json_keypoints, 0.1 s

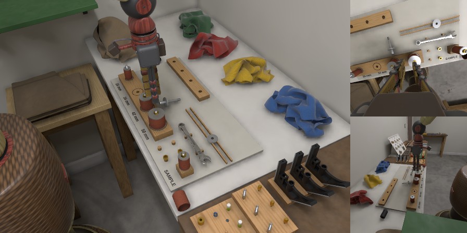R 517 -12 138, 1 1 -100, -20 -98 -1, 23. Base. Camera 310 -681 705, 27 67 -69, 90 -43 -7
{"arm": {"points": [515.7, -12.9, 258.4, 520.9, 9.5, 138.7, 512.4, -32.8, 138.1]}, "base": [0.0, 0.0, 0.000]}

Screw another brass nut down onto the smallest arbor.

{"arm": {"points": [517.8, -66.9, 251.8, 520.7, -45.9, 131.7, 517.1, -88.9, 131.8]}}
